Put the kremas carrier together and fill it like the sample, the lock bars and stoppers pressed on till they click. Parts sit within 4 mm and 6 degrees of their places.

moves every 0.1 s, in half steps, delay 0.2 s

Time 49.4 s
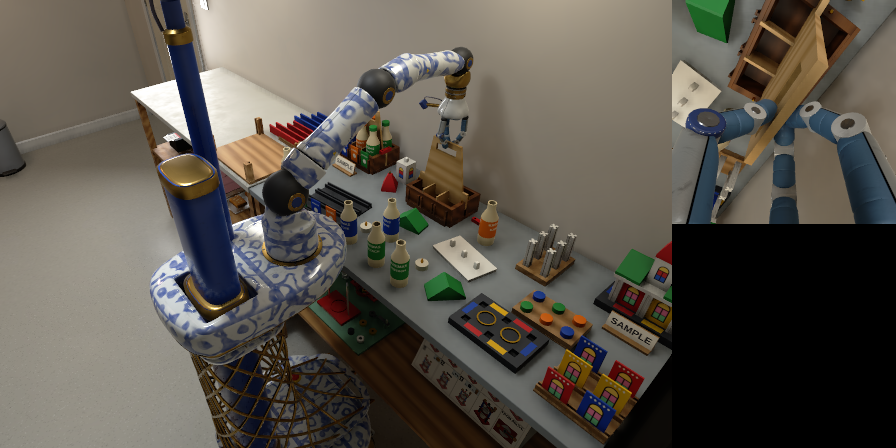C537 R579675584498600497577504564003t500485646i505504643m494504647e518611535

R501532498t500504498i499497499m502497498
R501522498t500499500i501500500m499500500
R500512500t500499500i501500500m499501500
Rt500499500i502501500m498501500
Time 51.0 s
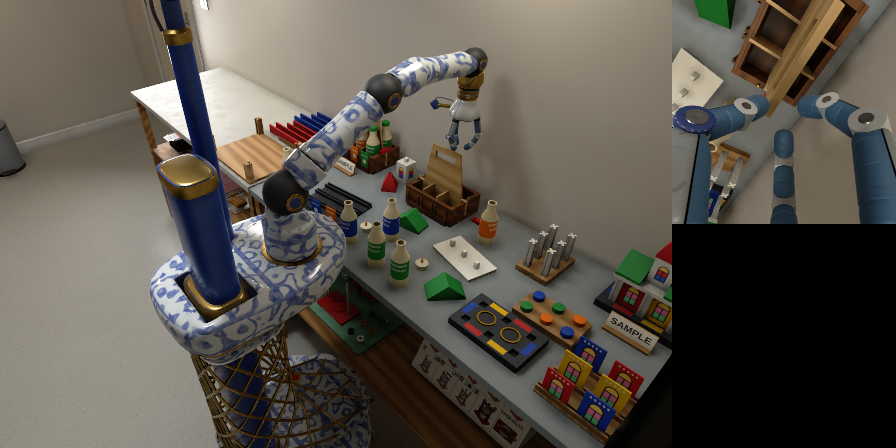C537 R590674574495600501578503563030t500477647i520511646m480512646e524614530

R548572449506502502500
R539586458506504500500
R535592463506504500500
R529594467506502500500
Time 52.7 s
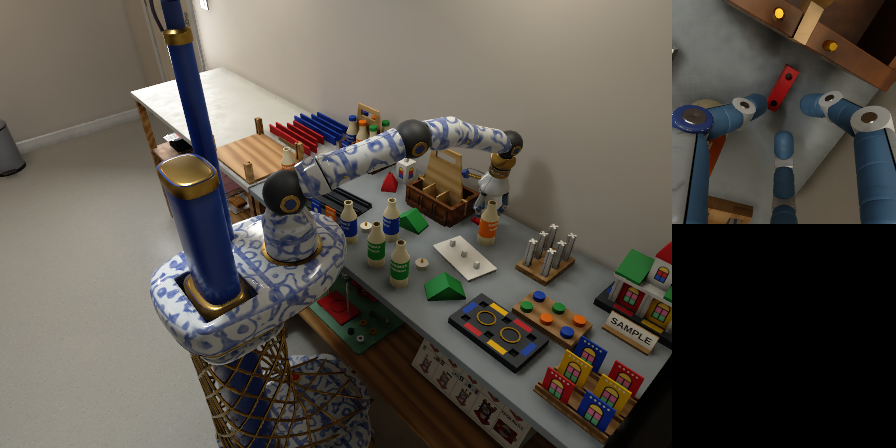C537 R607722555492599512581499559032t500476647i521512646m479512646e539638519

R497538503t500505500
R497520501t500505500i496498500m504498500
Rt500505500i496498500m504498500
R500500500t500501500i496497500m504498500
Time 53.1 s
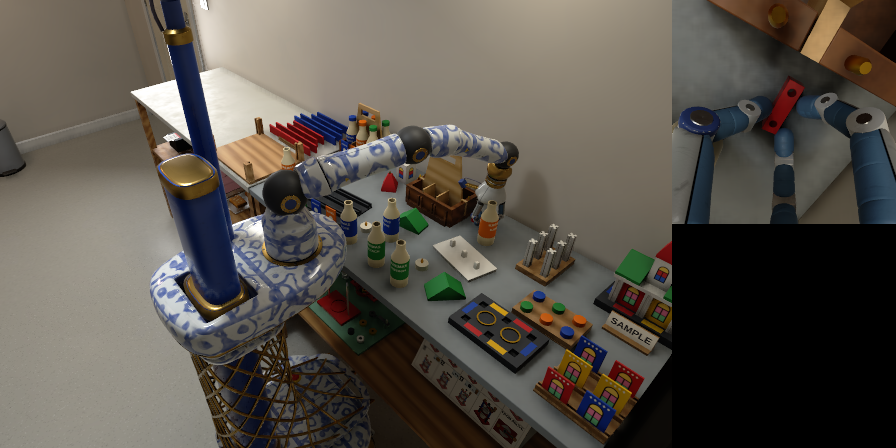C537 R606730556492599512581499559022t500482647i517510647m483510647e539642520

Rt500503499i497498499m503498499
Rt500507497i493495496m507495496
Rt500511494i489493493m511493493
Rt500512494i489492493m511492493
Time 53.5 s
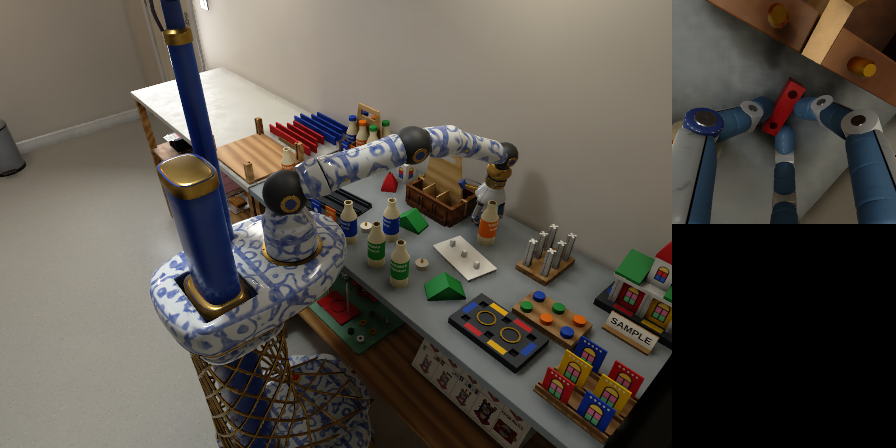C537 R606730556492599512581499559016t500483647i513509646m487509646e539642520

Rt500512495i491492495
R500496500i496493497m503493498
R502476501500494500500t500512495i497492498
R502456501501486498500i497492497m502492498
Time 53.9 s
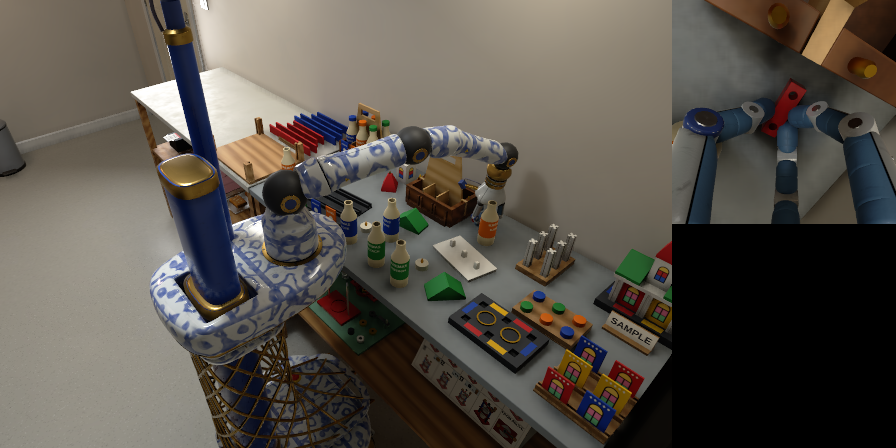C537 R606730556492599512581499559010t500483647i508508644m492508643e539642520

R502450505503476497500
R502452510503468499500
R503456512503464499500i498491497m502492497
R501462513503462497500
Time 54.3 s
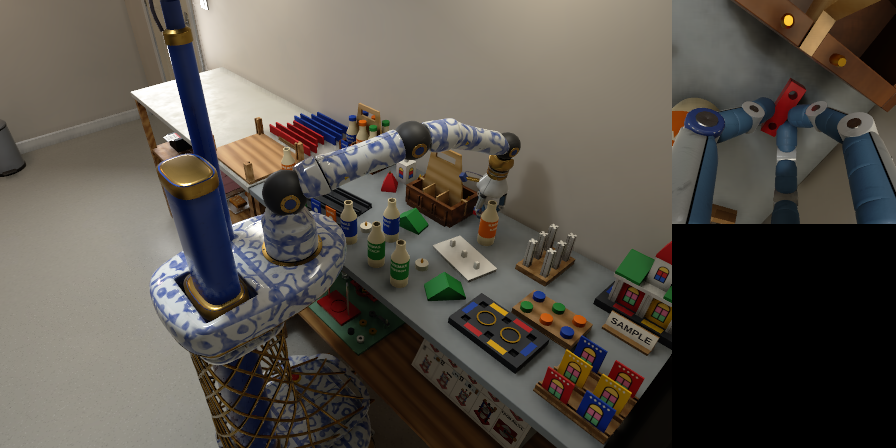C537 R607720557492599512570497572010t500483647i508508644m492508644e539639520

R495464511503462497500
R494468508503462497500
R493474506504462500500t500513494m501491498
R490476502504462500500
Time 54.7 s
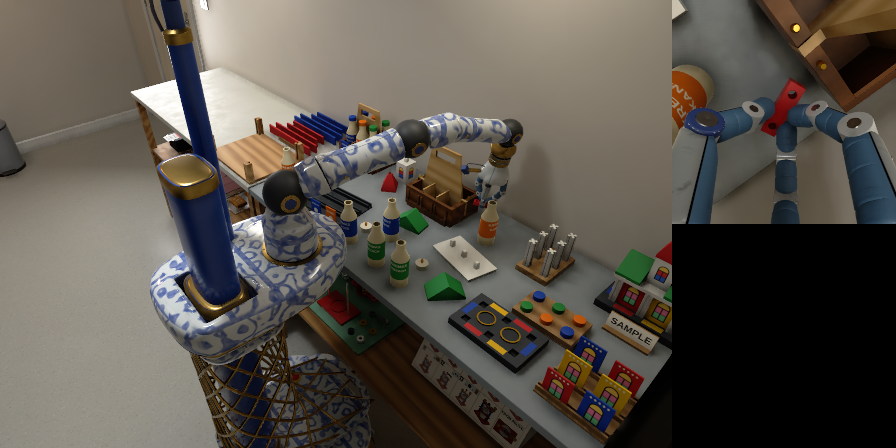C537 R606712559491599512546494588010t500483647i508508644m492508643e538637521

R489480500504462500500t500513493i499491497
R488482497504464500500
R488486497504464500500
R488486497504462500500t500514493i500491498m500492498
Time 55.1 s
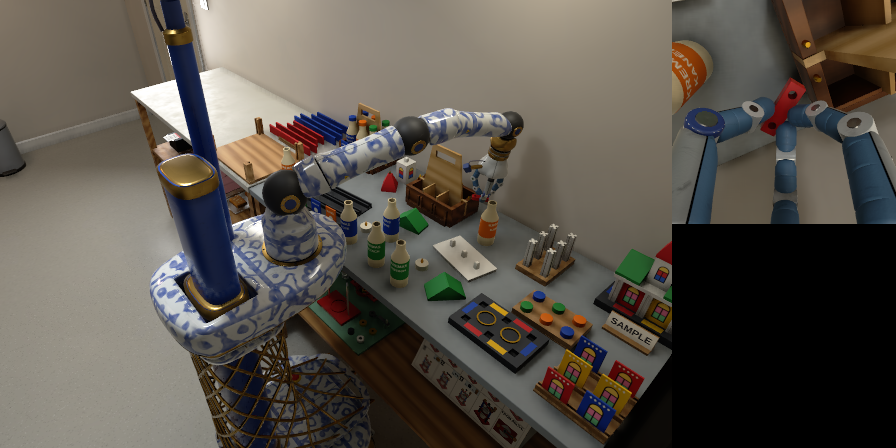C537 R604707560488599512516490598010t500482647i508507644m492507644e538635520

R485490500504462500500
R484494502504464500500
R483496504504464502500
R484498508504462502500
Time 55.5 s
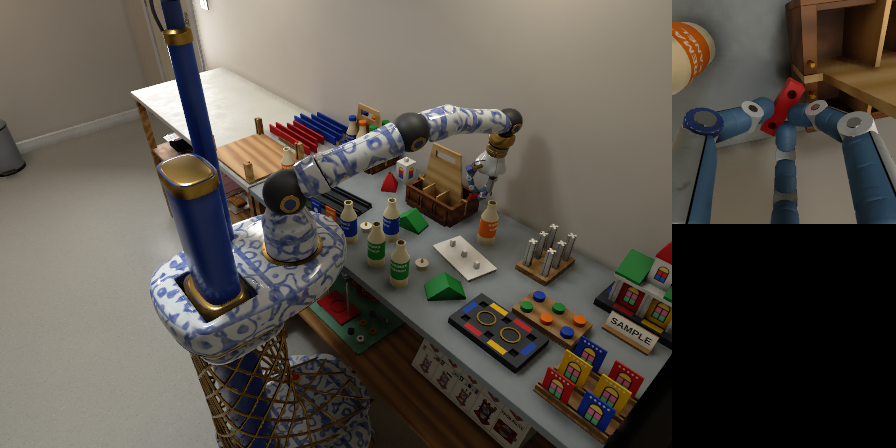C537 R601706560486598512491487599010t500482647i509507644m492507644e537632519

R484500513504462502500i501491498m499491498
R483502515504464502500
R484506517506462502500
R485510515506462502500
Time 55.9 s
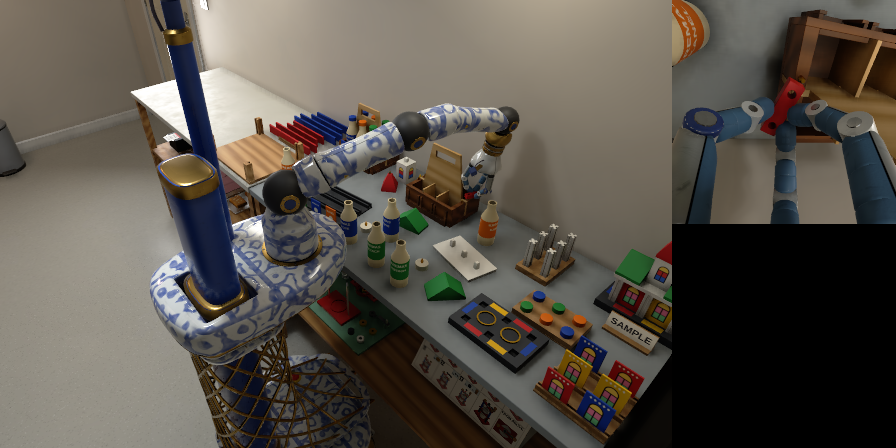C537 R597706563481598509460484590010t500482647i509507644m491507644e537632520

R486512513504466502500
R488510512502472501500
R494508508502484501500
hold
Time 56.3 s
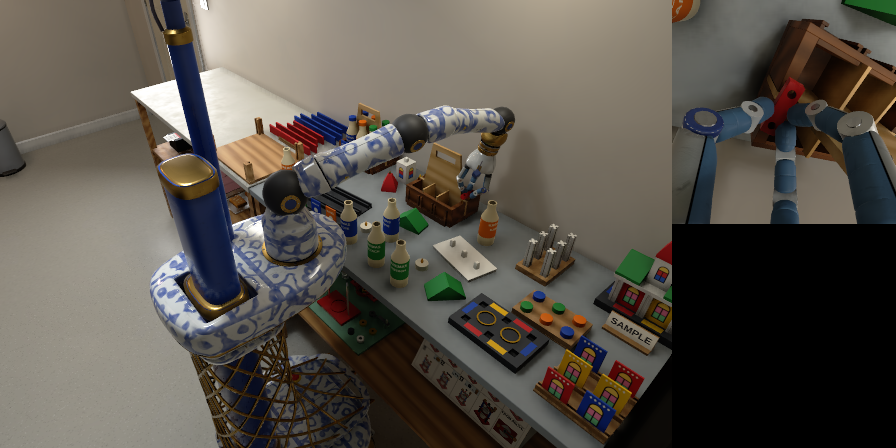C537 R594708565479597507441481579010t500482647i509507644m491507644e537636522

hold
hold
hold
R498502499498498499500
R497506501499494497500
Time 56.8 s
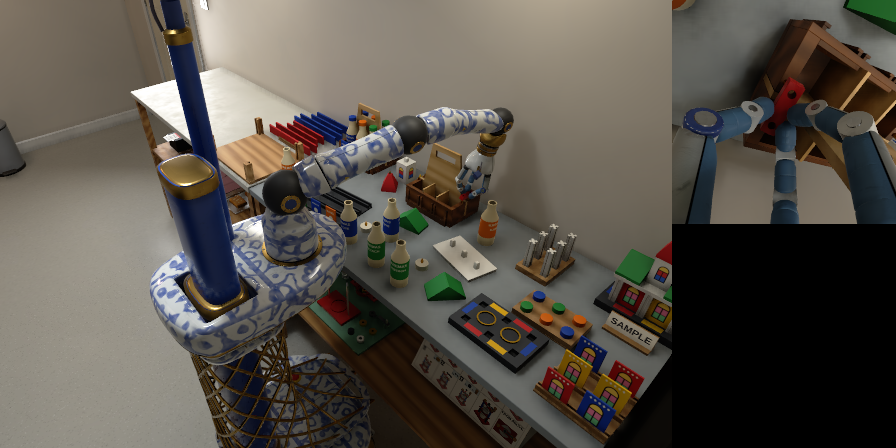C537 R594708566478597507440481577010t500482647i509507644m491507644e537636523

R497508501
R498508499
R500508500
R500508500
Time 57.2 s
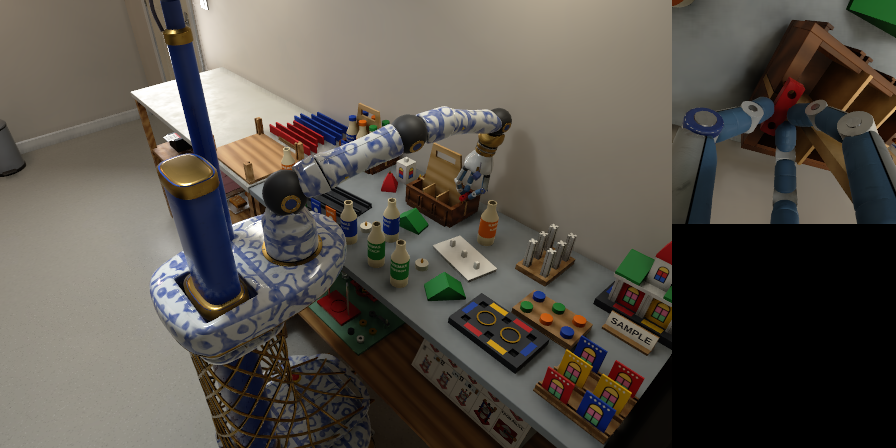C537 R593710566479598506437482576010t500482647i509507644m491507644e537636523

hold
hold
hold
R500500500t500508496i500496499m500496499
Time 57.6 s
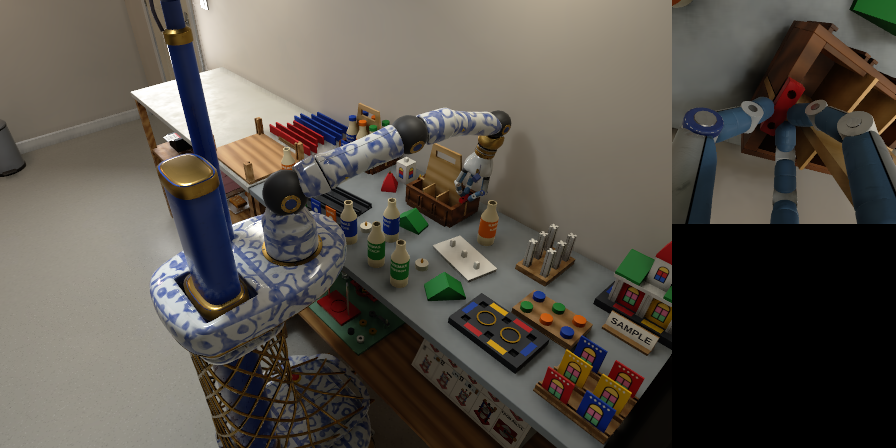C537 R594711566479598506437482576010t500482647i509507644m491507644e537636523

Rt500501500i499500500m501500500
Rt500499500i501500500m499500500
R500500500t500499500i502501500m498501500
Rt500498499i503501500m497501500
Rt500498499i504501500m496501500
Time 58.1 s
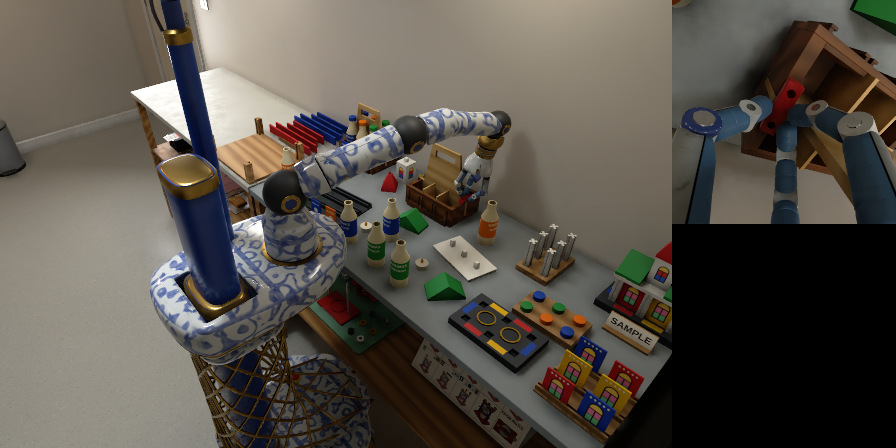C537 R594711566479598506437482576013t500480647i509508644m491508644e537636523

Rt500497499i505502500m496501500
Rt500498500i503502500
Ri503502501m497501501
Ri504501502m496502502
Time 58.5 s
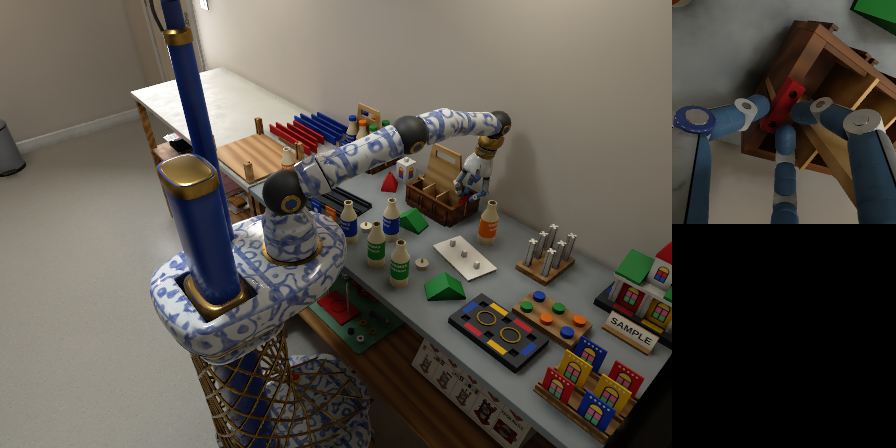C537 R594711566479598506437482576021t500477646i514510644m487509644e537636523

Rt500501500i504501502m496502502
Ri504501502m496501502
hold
hold
R503490499503502499500m499501500
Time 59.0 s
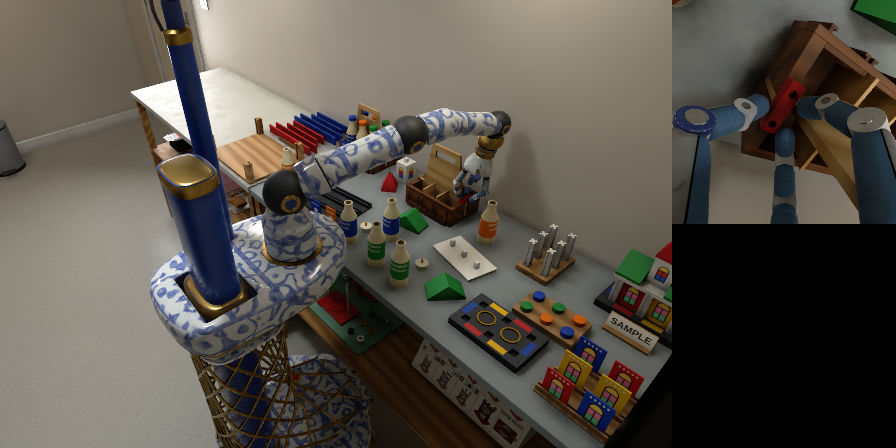C537 R594711566479598506437482576027t500478647i518511646m482511647e537636523

R503480499507504494500t500503500i498499500m502499500
R495484496512506488500t500505500i496497500m504497500
R488490493513508484500t500505500
R490494493508506490500t500505500i496497500m504497500
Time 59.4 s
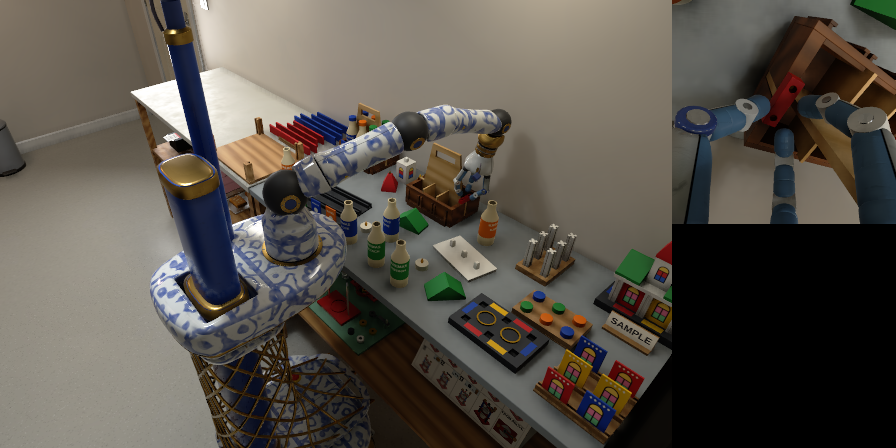C537 R594709566484598511438481577023t500480647i517510647m483510647e536628519

R495498496503502497500t500505500i496498500m505498500
Rt500505500i496498500m505498500
Rt500505500i495498500m505498500
Rt500505500i495498500m505497500
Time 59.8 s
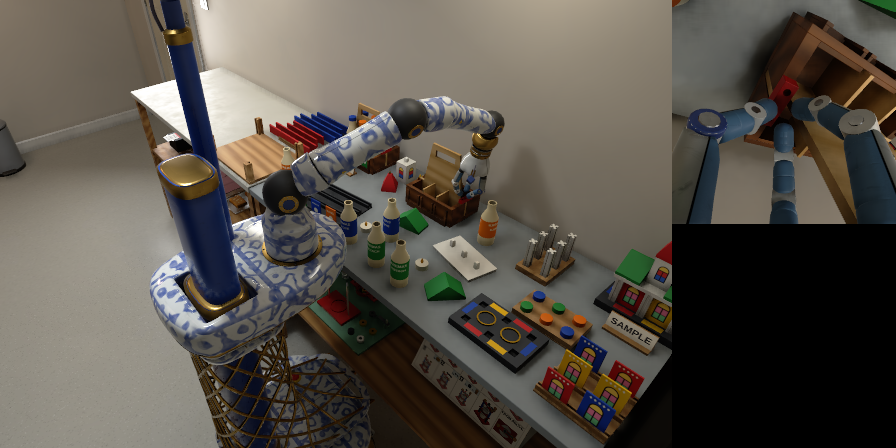C537 R593708565489598515440481577010t500487647i512507647m489507647e534621514

Rt500505500i495497500m505497500
Rt500505500i495497500m505497500
Rt500505500i495497500m504497500
R500500500t500504498i494496497m506496497
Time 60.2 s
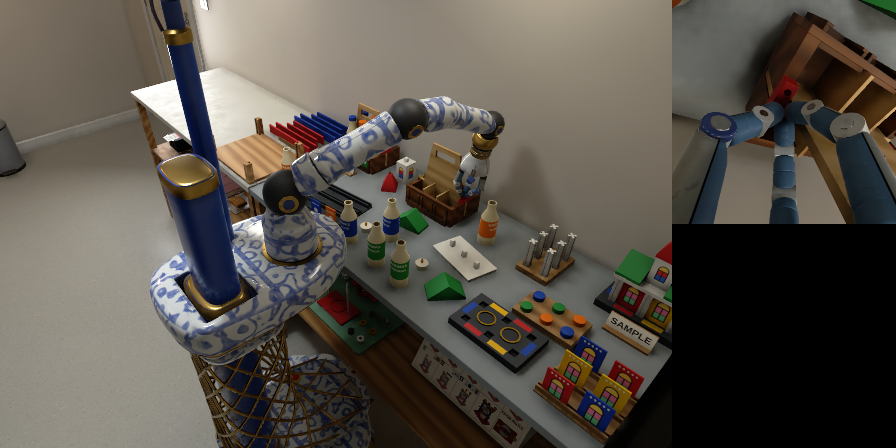C537 R592708565489598515440481577000t500492647i507505648m493504648e534622514

R500508500t500505497i494496496m507495496
R500516500t500506497i493496496m508495496
R500518500m507496496
R499522502t500508496i490494494m511493493
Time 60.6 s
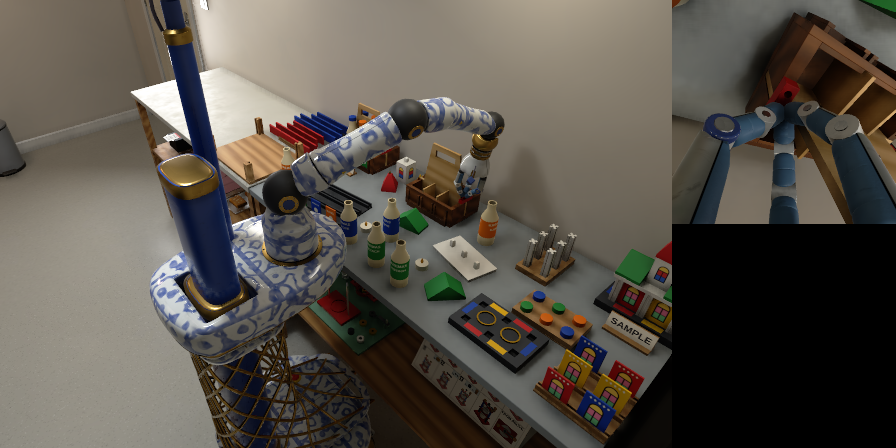C537 R593709565489598515440481577000t500494647i507504647m494504648e535622515

R499530502t500507497i491494495m510493494
R499536502
hold
R498536504
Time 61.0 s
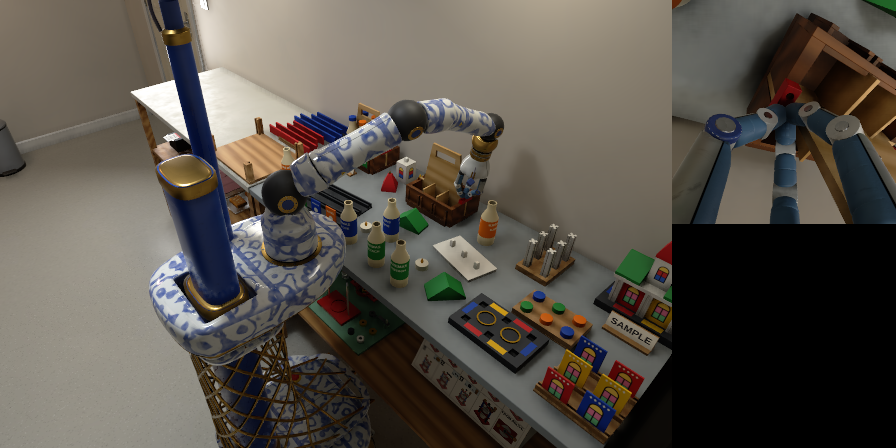C537 R593710565490598516440481577000t500495646i506505647m494505647e535623515

hold
hold
R498510504
R497484501
R495458491500508500500
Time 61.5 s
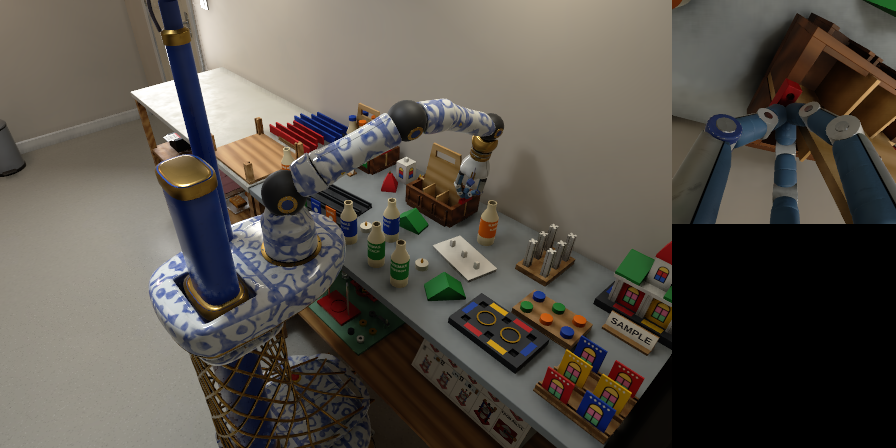C537 R593710565489598516440481577000t500495646i506505647m494505648e535623515

R490440476498518499500t500507497
R474452465496528498500t500502498i495497496m505497496
R455468462496534498500t500494499i503501498m497501498e459424463
R433478468496536498500t500489499i508505499m491505499
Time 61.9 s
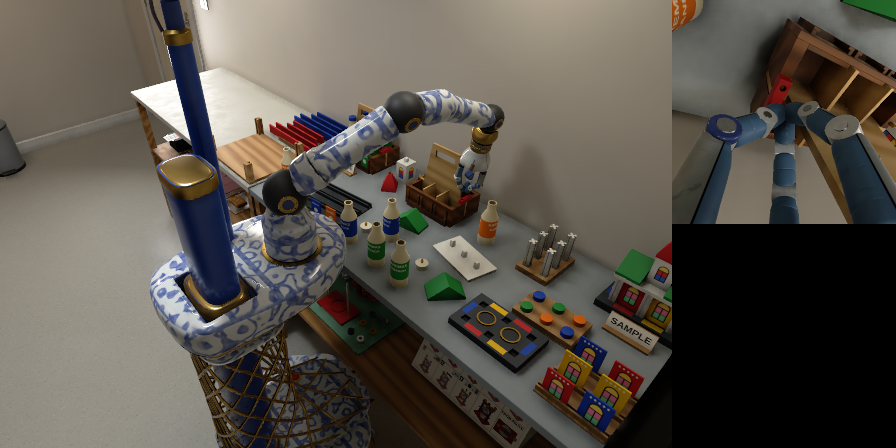C537 R590700561492598515449483585000t500493647i506504647m494504648e530612511

R421486477496536500500t500490500i508505500m491505500
R410494492496536500500i507504501
R402498506496534500500
R398500511493534501500
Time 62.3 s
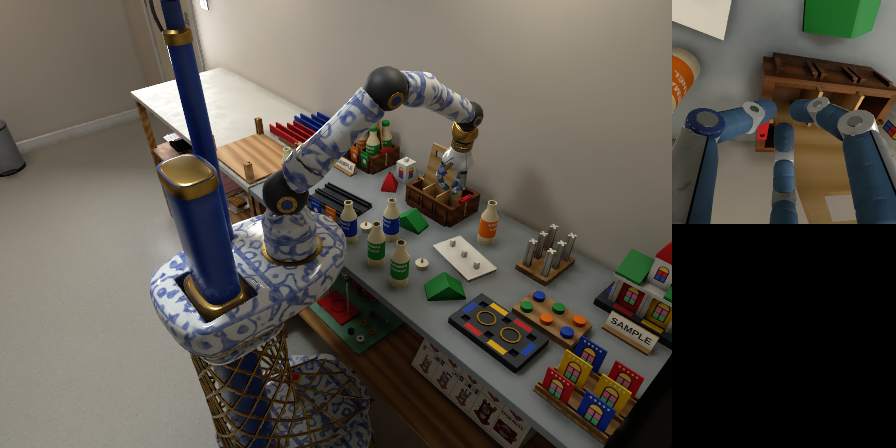C537 R570697556498599514478486596018t500482647i515509647m485509647e517596507

R397500513493534501500
R399502514495532502500
R399504514495532502500
R399506514495532502500
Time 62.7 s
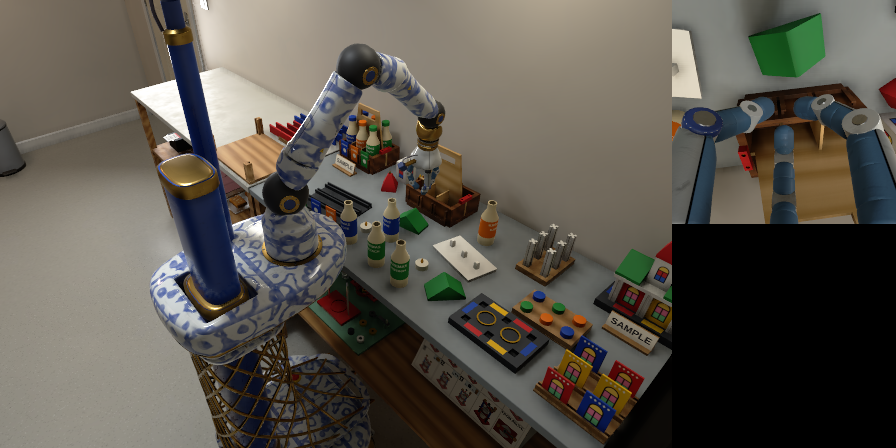C537 R548698559501599510503489599020t500482647i516509647m484509647e503586510

R398506511497532503500
R397508508497534503500
R397510507495534502500
R400512506495532502500
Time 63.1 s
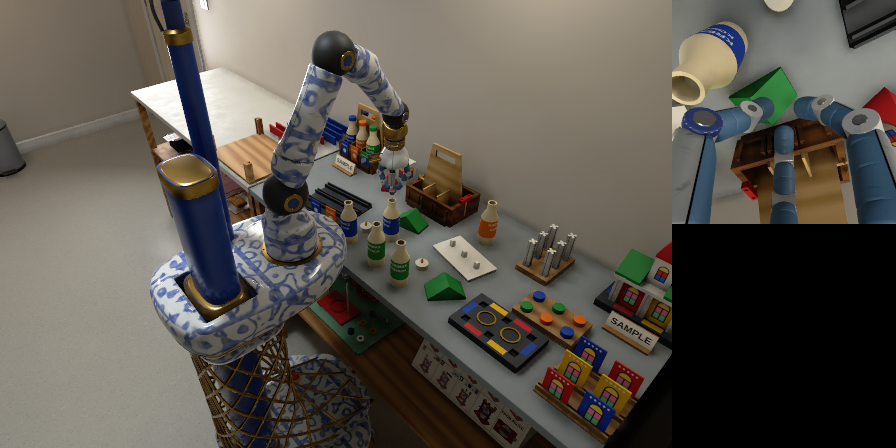C537 R528699561502600508525492597020t500482647i516509647m484509647e490580513

R400514506497532503500
R401516504497534503500
R402516502494534504500
R410514501496534505500
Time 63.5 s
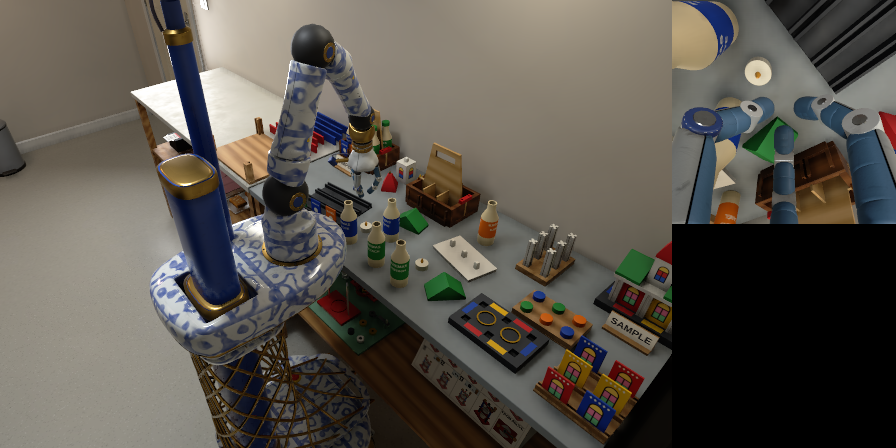C537 R506703563502600504548495588020t500482647i516509647m484509647e480578515

R421514502496532505500
R438516502497526503500
R458516502499518502500
R478510501501510503500
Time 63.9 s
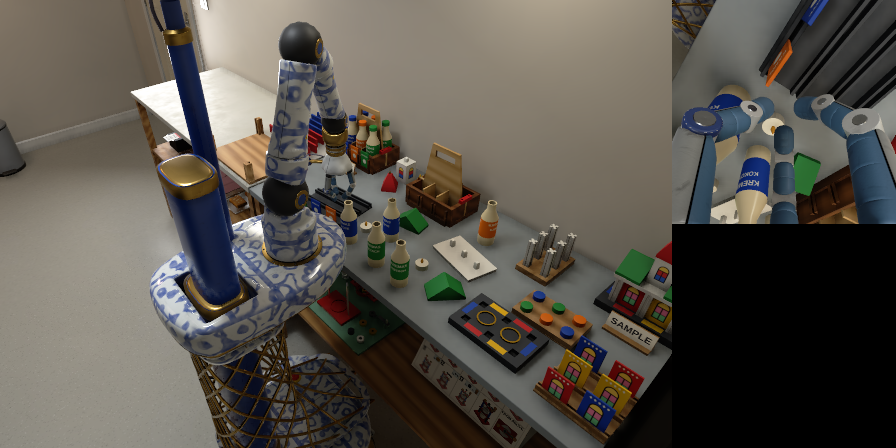C537 R489706563501600501567499574020t500482647i516509647m484509647e474577518

hold
hold
hold
R502524501498500499500
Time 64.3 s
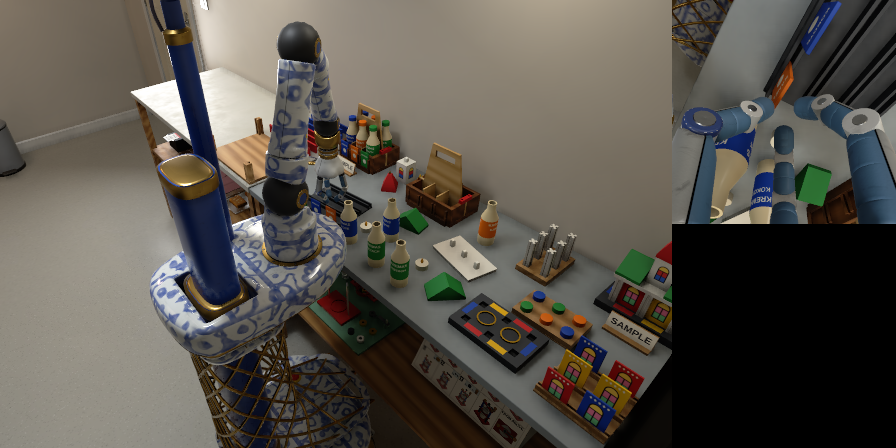C537 R486707563500600501570499571020t500482647i516509647m484509647e474578519

R503548499t500503500i497498500m503498500
R502550501t500505500i495497500m505497500
R500538500t500505500
R501520498t500505500i495497500m505497500
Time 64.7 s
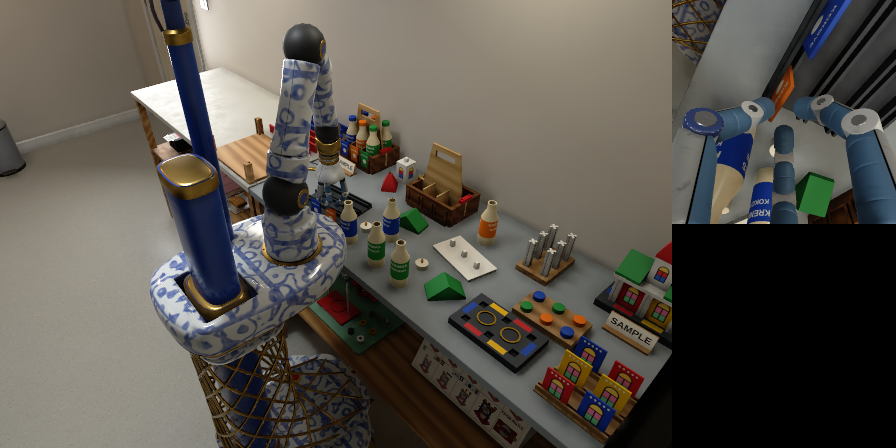C537 R486716563500600500570500571013t500486647i513507647m487507647e477581526

R501506498t500505500i495497500m505497500
R500500500t500501500i495497500m505497500
Ri499499499m506496499
Rt500505498i496497497m505496497
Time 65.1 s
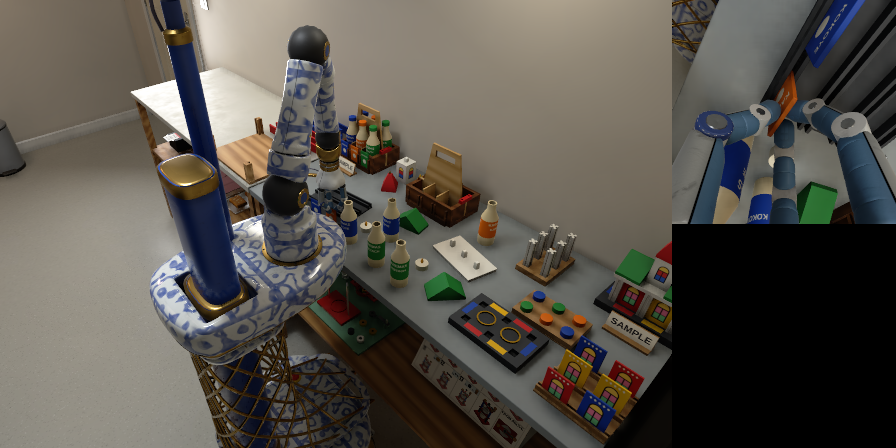C537 R486718563500600500570500571005t500488647i509506648m491506648e478582529

Rt500511495i491494494m509494494
Rt500516492i485490490m513491490
Rt500515492i485490490m514490489
R500496500i486490490
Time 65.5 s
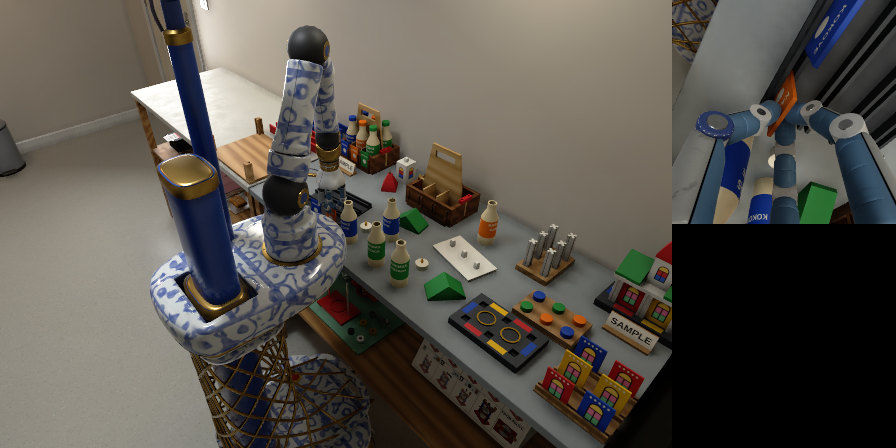C537 R486718563500600500570500571001t500490647i506505646m495505646e478582529

R500474500
R506452500i485490489m513489490
R532440502499502502500
R559438505499504502500
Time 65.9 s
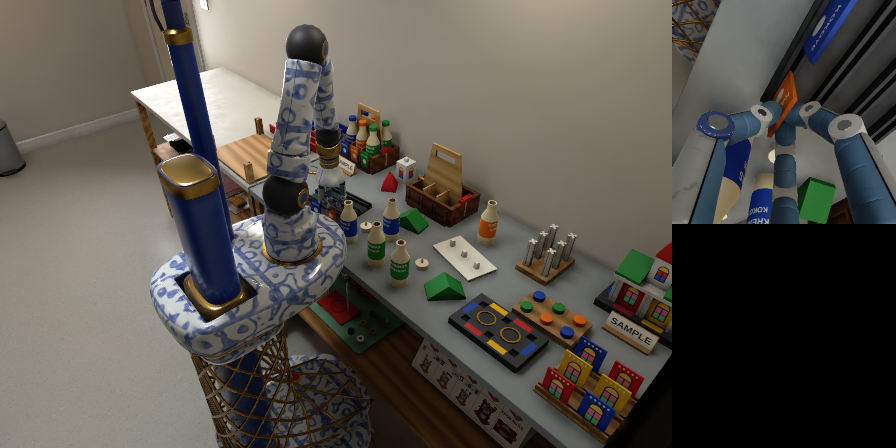C537 R486712563500600501570499571000t500490647i506504646m495504646e477580524

R578442507499504502500
R586446506497504501500
R588452507497504501500
R590456508500504500500
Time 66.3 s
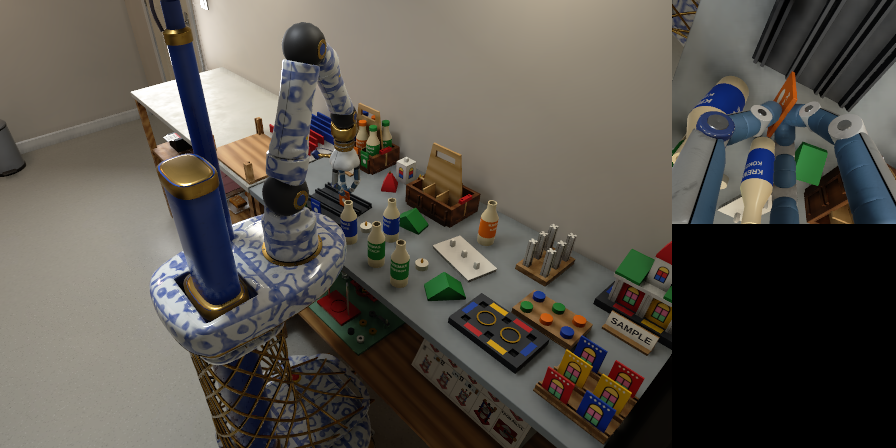C537 R502699564499600500572501569000t500490647i506504646m495504646e478577516

R592458508500504500500i485490490m512489490
R594462509498504499500
R595466512498504499500
R597474513500504500500
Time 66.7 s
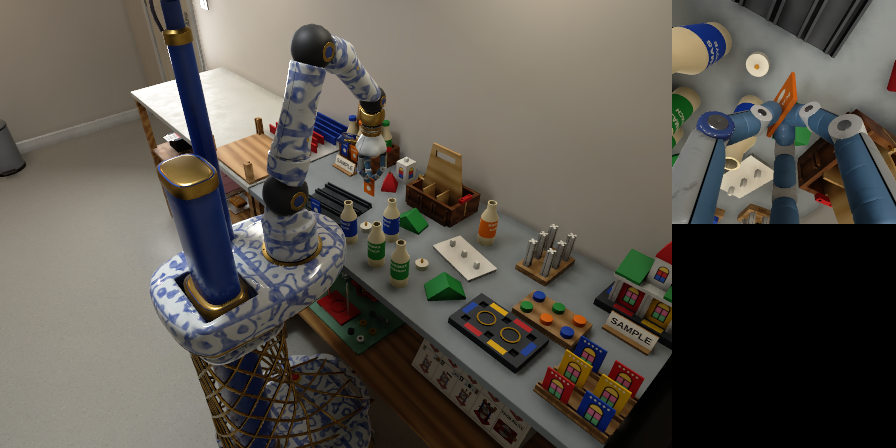C537 R522690566498600499574502567000t500490647i505504646m494504646e483579515

R599486513500504500500
R600502516498504499500
R595520516498504499500
R588536518501504498500t501515492m512488491
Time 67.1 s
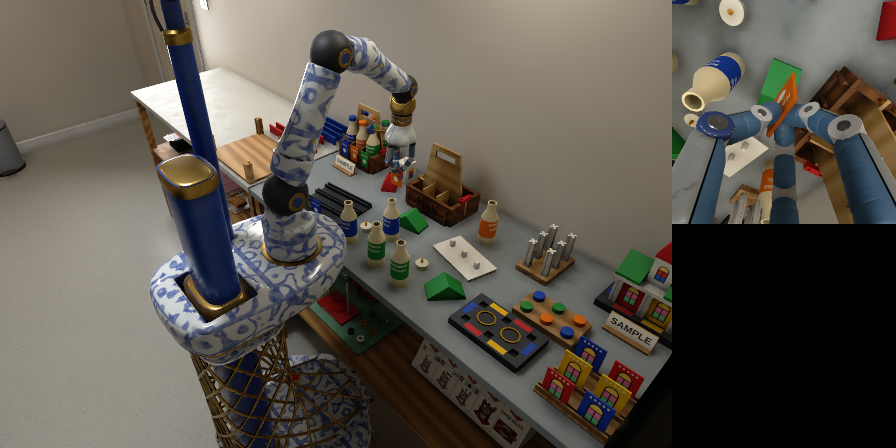C537 R544687569497600498576503565000t500490647i505504646m494504646e495585520

R577544517501504498500
R565544515501504498500
R545542511
R526536506
